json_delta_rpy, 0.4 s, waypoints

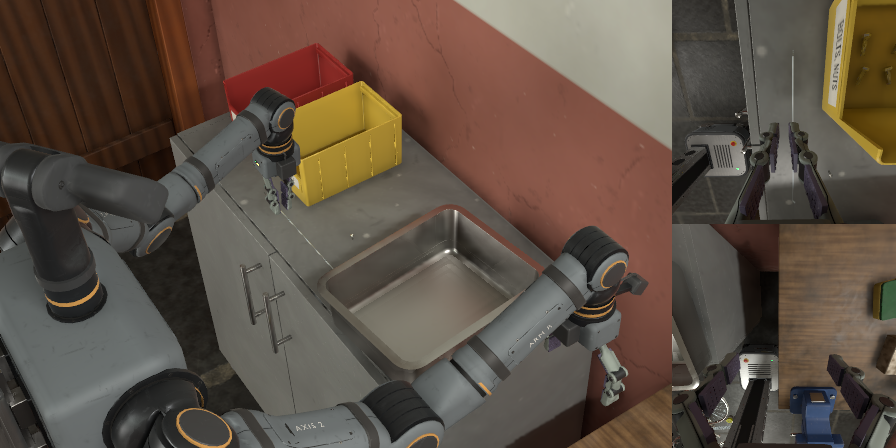R 642 -216 204, 0 0 -100, 0 -100 0, 106. L 543 502 62, -1 7 -100, 100 0 -1, 12. Camera -61 -872 1382, 34 65 -68, 85 -52 -8

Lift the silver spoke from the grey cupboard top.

{"right": {"position": {"x": -0.4, "y": 0.0, "z": 0.2}, "rotation": {"roll": 0.1, "pitch": 0.0, "yaw": 0.0}}, "left": {"position": {"x": 11.7, "y": 6.7, "z": -46.7}, "rotation": {"roll": -4.2, "pitch": -0.8, "yaw": 0.1}}}
